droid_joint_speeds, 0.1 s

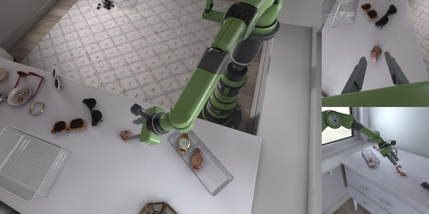R joints 6 72 48 -73 60 -99, 628 -224 87, 26 -68 -68, -93 -36 0, 48. Camera 714 12 644, -34 -31 -89, -50 86 -11

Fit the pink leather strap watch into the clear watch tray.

[0.07, 0.24, -0.36, 0.07, 0.02, -0.18, 0.54]
